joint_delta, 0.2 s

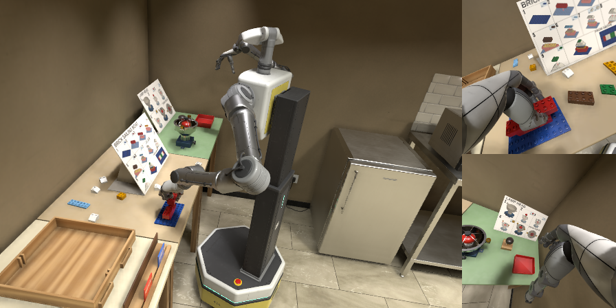R joints 15 79 16 130 76 -93 40, 504 -457 472, 0 0 -100, 100 0 0, 104, tips 9 -10 133, 25 112 135, 7 113 135, -11 113 131. L joints -54 55 9 127 -149 30 -130, 236 410 69, 11 -25 -96, -92 -39 0, 25, tips 15 -30 134, 25 -71 135, 6 -71 135, -12 -46 60. Torso joints 828. Base. Camera -468 1308 951, 38 -79 -48, -87 -49 11

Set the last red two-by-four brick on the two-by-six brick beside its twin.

R497499501501498500499500 L512494481482490490500485t503466486i498517494m499516493r500500500 T501 B500500500
